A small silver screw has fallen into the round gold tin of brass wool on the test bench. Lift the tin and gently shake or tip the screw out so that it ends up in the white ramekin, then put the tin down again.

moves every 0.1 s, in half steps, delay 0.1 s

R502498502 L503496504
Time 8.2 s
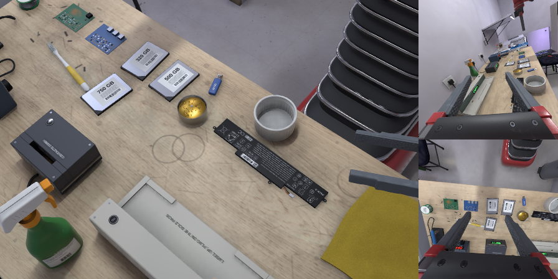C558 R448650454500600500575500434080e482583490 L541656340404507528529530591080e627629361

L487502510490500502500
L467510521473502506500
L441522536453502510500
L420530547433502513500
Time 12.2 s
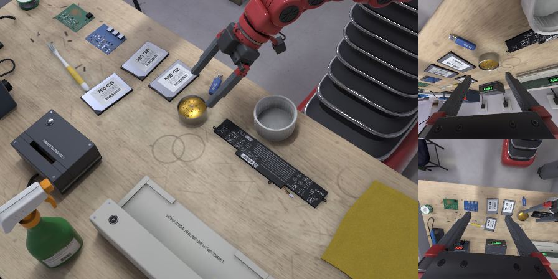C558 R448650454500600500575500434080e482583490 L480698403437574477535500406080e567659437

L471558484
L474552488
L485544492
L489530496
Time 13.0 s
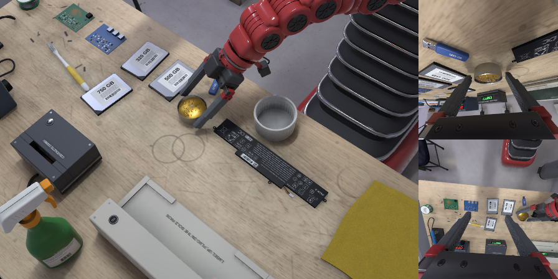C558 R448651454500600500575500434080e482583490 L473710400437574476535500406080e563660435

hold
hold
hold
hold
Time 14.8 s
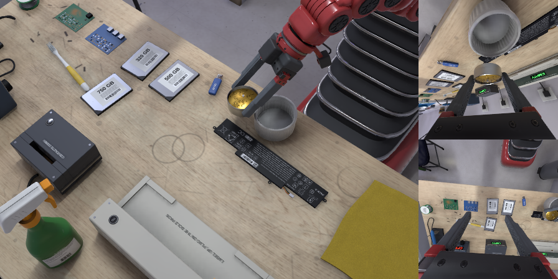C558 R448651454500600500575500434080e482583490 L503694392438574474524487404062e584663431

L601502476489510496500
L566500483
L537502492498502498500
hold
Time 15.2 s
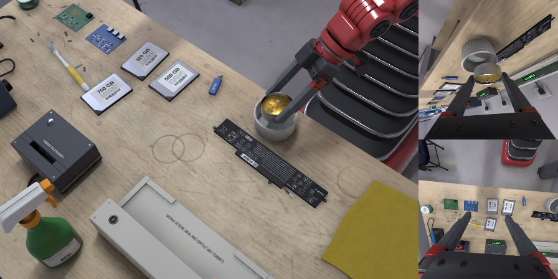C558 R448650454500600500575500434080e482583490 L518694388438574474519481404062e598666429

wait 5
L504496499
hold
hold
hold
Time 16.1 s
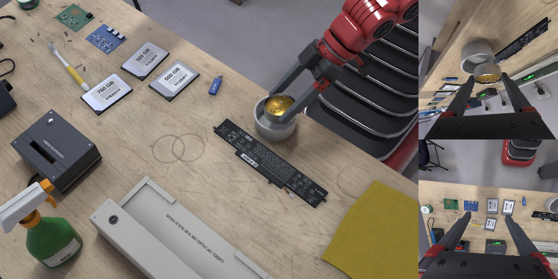C558 R448651454500600500575500434080e482583490 L519694388438574474518481404062e599666429

L503494495491506497500
L505492493483514493500
L506490487474524488500
L505490483465530483500
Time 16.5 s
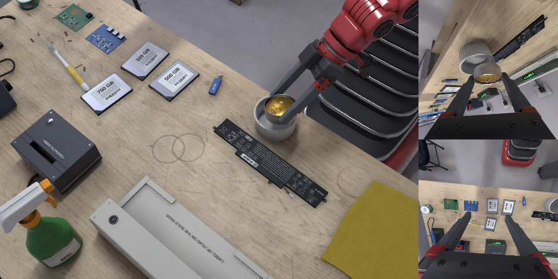C558 R448651454500600500575500434080e482583490 L519694387439574472514476404062e599666428

L505488481459534482500
L503488481454536481500
L502488486450536482500
L500488490449536482500
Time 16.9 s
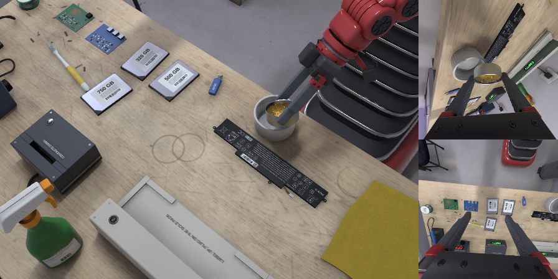C558 R448651454500600500575500434080e482583490 L519693384441574467493455411062e601664424

L497488496447534482500
L498488500445532485500
L499490504443528485500
L499492506441526485500
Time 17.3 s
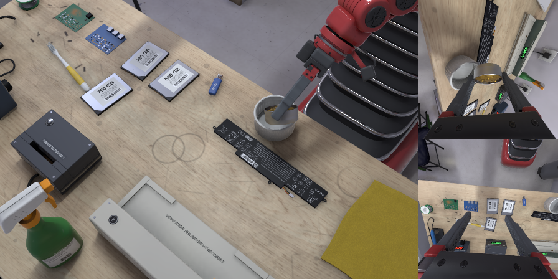C558 R448651454500600500575500434080e482583490 L519691383441568457473433431062e604662421

L497490509441524483500
L498490511440522481500
L500490512440520481500
L500492514440518479500
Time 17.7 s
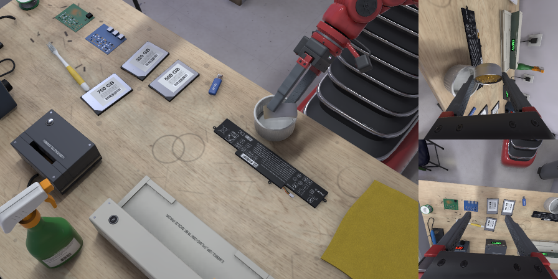C558 R448651454500600500575500434080e482583490 L518691384441558444458419460062e607662422

L500492514442516477500
L500492514441514475500
L502496514441512473500
L502498514443510471500
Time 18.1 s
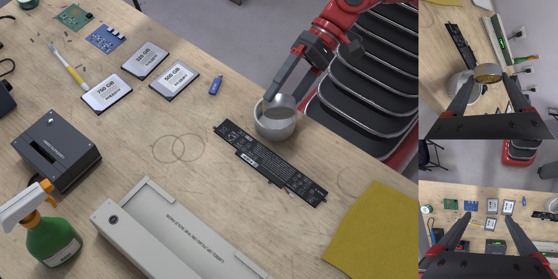C558 R448651454500600500575500434080e482583490 L518690386442544431444418495062e607662424

L503498516442508469500
L504500514444508466500
L504504514446506464500e472518525
L504506514449506462500e472524529
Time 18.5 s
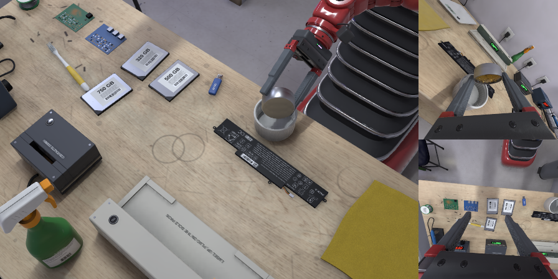C558 R448651454500600500575500434080e482583490 L518691388444533424432429519062e604662426

L506506511451504459500
L506506511455504459500
L506504509462504464500
L507502505471502468500
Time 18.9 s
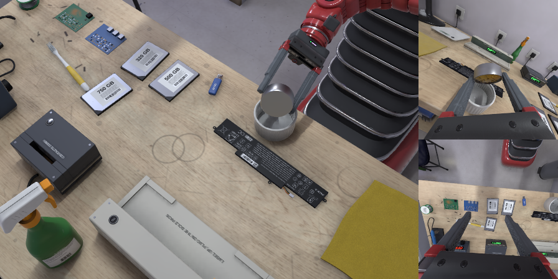C558 R448651454500600500575500434080e482583490 L518692390448523418420453537062e600665430

L505500503482500479500
hold
hold
L504498501498500498500
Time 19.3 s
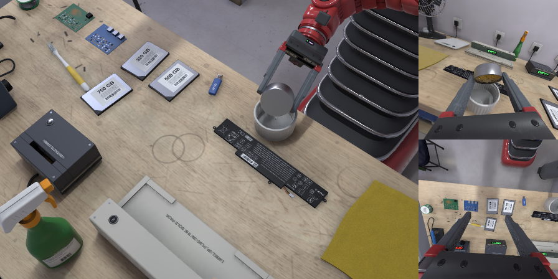C558 R448651454500600500575500434080e482583490 L518692391450521416415467542062e597665431

hold
hold
hold
hold
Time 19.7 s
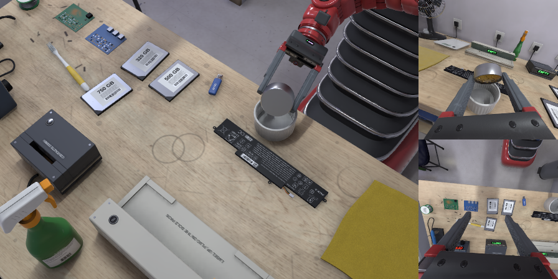C558 R448651454500600500575500434080e482583490 L518692391450520416415467542062e597665431

hold
hold
hold
hold
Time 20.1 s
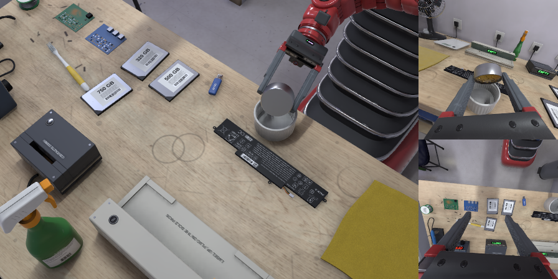C558 R448651454500600500575500434080e482583490 L518692391450520416415467542062e597665431

hold
hold
hold
hold
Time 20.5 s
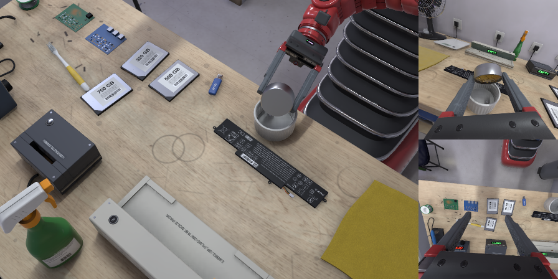C558 R448651454500600500575500434080e482583490 L518692391450520416415467542062e597665431

hold
hold
hold
hold
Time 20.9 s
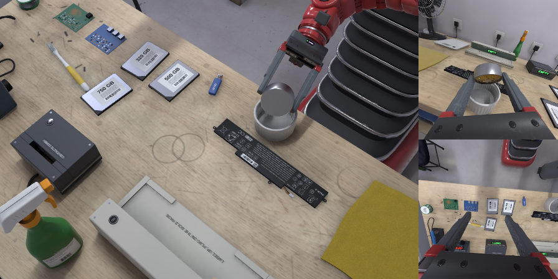C558 R448651454500600500575500434080e482583490 L518692391450520416415467542062e597665431

hold
hold
hold
hold
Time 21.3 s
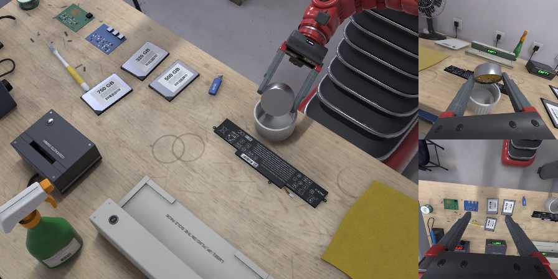C558 R448651454500600500575500434080e482583490 L518692391450520416415467542062e597665431

hold
hold
hold
hold
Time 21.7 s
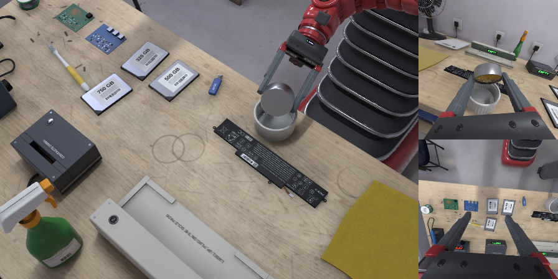C558 R448651454500600500575500434080e482583490 L518692391450520416415467542062e597665431

hold
hold
hold
hold
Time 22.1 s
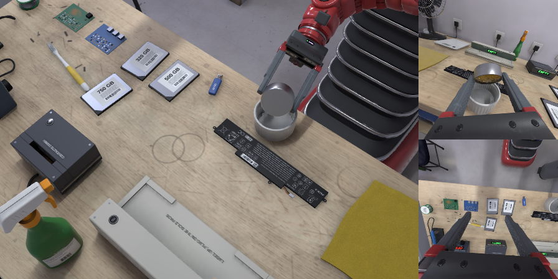C558 R448651454500600500575500434080e482583490 L518692391450520416415467542062e597665431

hold
hold
hold
hold
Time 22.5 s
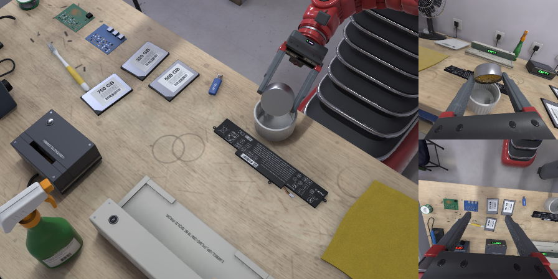C558 R448651454500600500575500434080e482583490 L518692391450520416415467542062e597665431

hold
hold
hold
hold
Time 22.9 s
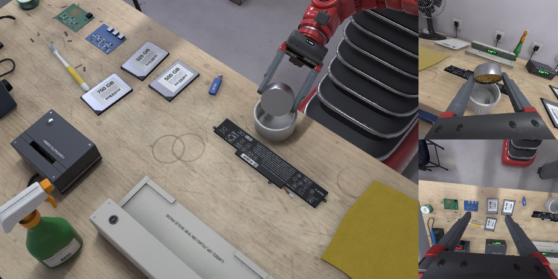C558 R448651454500600500575500434080e482583490 L518692391450520416415467542062e597665431

hold
hold
hold
hold
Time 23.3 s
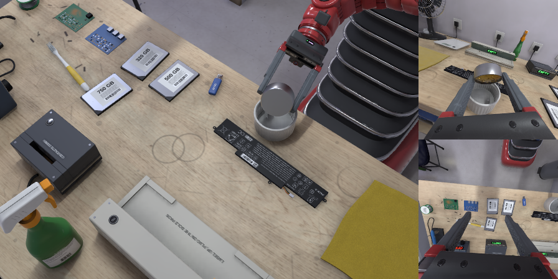C558 R448651454500600500575500434080e482583490 L518692391450520416415467542062e597665431

hold
hold
hold
hold
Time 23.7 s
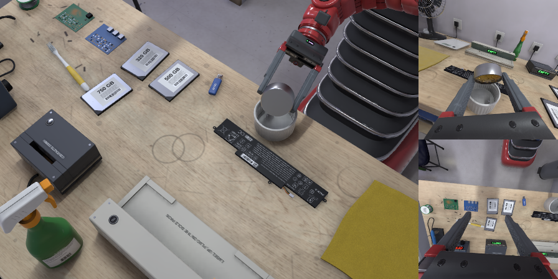C558 R448651454500600500575500434080e482583490 L518692391450520416415467542062e597665431

hold
hold
hold
hold
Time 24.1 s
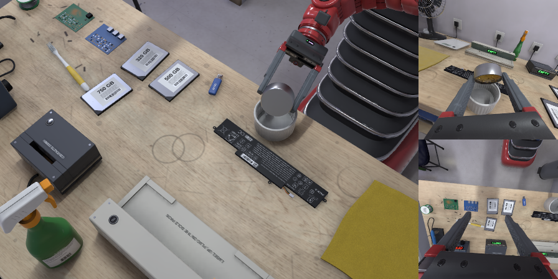C558 R448651454500600500575500434080e482583490 L518692391450520416415467542062e597665431

hold
hold
hold
hold
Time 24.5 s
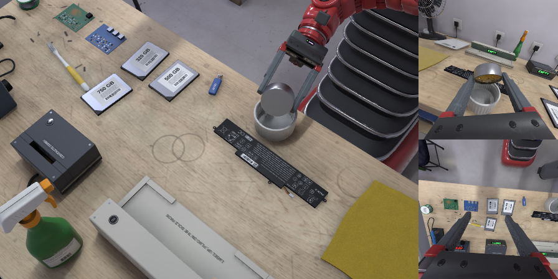C558 R448651454500600500575500434080e482583490 L518692391450520416415467542062e597665431

hold
hold
hold
hold
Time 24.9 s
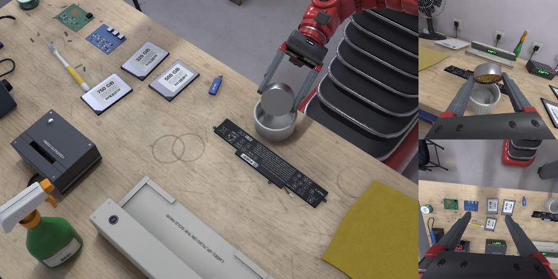C558 R448651454500600500575500434080e482583490 L518692391450520416415467542062e597665431

hold
hold
hold
hold
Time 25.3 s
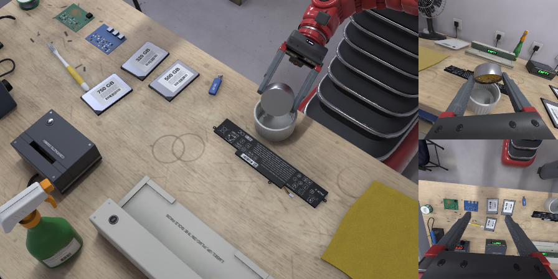C558 R448651454500600500575500434080e482583490 L518692391450520416415467542062e597665431

hold
hold
hold
hold
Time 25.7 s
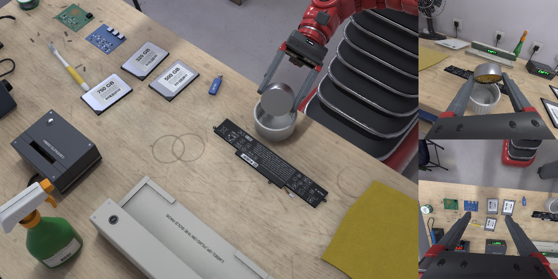C558 R448651454500600500575500434080e482583490 L518692391450520416415467542062e597665431

hold
hold
hold
hold
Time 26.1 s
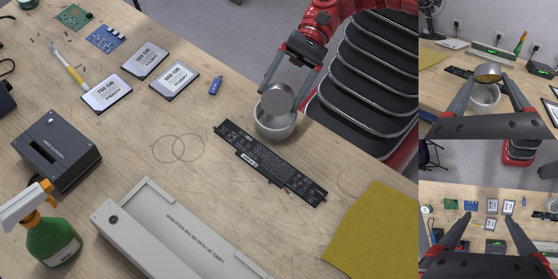C558 R448651454500600500575500434080e482583490 L518692391450520416415467542062e597665431

hold
hold
hold
hold
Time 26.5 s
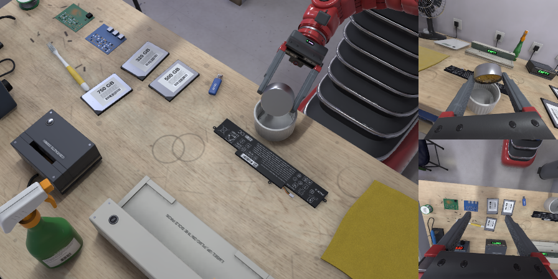C558 R448651454500600500575500434080e482583490 L518692391450520416415467542062e597665431

hold
hold
hold
hold
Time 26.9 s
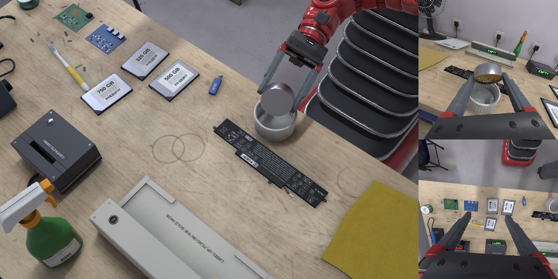C558 R448651454500600500575500434080e482583490 L518692391450520416415467542062e597665431

hold
hold
hold
hold
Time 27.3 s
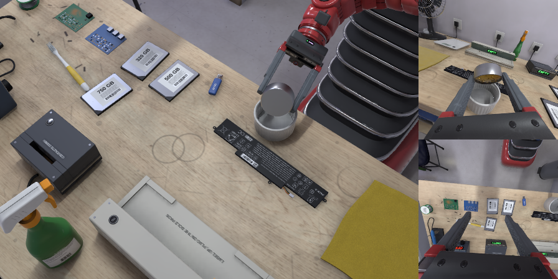C558 R448651454500600500575500434080e482583490 L518692391450520416415467542062e597665431

hold
L500494500510500513500
L496492503520498525500
L486488504539496540500
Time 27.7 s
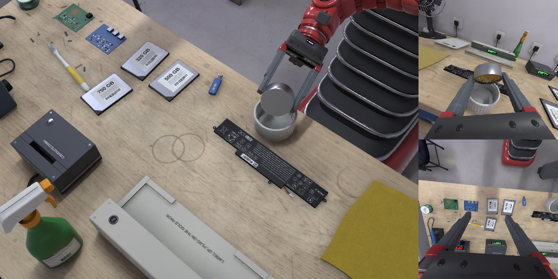C558 R448651454500600500575500434080e482583490 L518692391450521416416464541062e597665431

L475486508553494550500
L463486512563492555500
L453486512570490556500
L442486515575490553500
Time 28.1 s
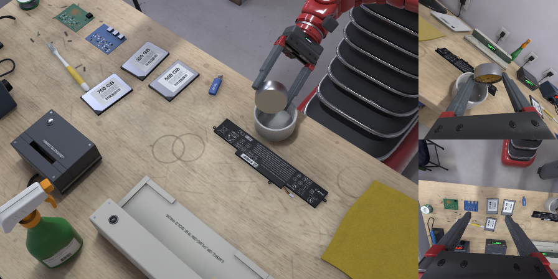C558 R448651454500600500575500434080e482583490 L514691392447531421428435523062e598665431

L432484517581488550500
L426486516582484544500
L420488517583482539500
L420494519585478535500
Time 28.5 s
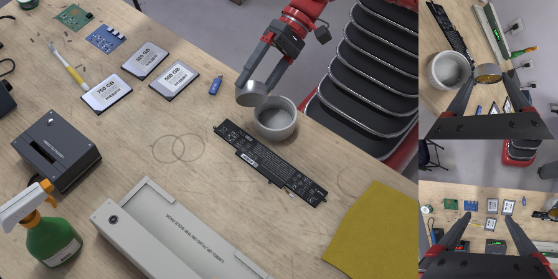C558 R448651454500600500575500434080e482583490 L503690394442548434447416485062e593664432

L420498519586474533500
L420502519586468529500
L422508521585464527500
L426512520581460526500
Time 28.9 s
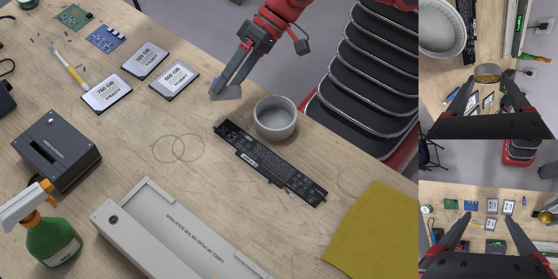C558 R448651454500600500575500434080e482583490 L490691396441565452468426441062e580661434

L432520519579456526500
L442526517575452528500
L454534513574448531500
L465532510570446531500
